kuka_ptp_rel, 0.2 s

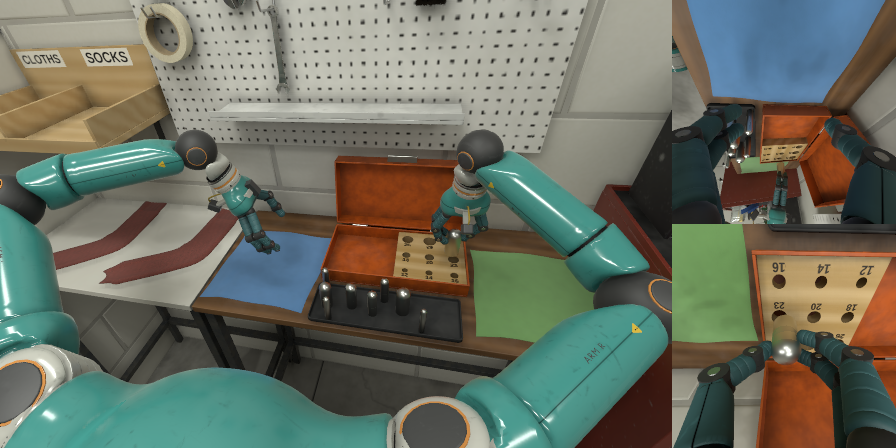R joints 101 79 -42 100 -93 100 133, 577 -301 103, 25 1 -97, -1 100 1, 21, tips 0 -19 145, 12 21 146, -12 18 146. L joints 140 76 -89 107 -65 64 63, 531 92 132, 18 -42 -89, 98 8 16, 90, tips 0 54 146, 12 -53 147, -12 -53 147. Torso joints 318. Base. Camera -34 -179 596, 77 18 -61, 17 -98 -7

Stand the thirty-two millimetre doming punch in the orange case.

R: PTP_REL {A1 1.09, A2 -2.70, A3 -1.14, A4 -5.69, A5 -2.24, A6 -0.30, A7 -3.51}
R: GRIP(6.1)
L: GRIP(89.9)
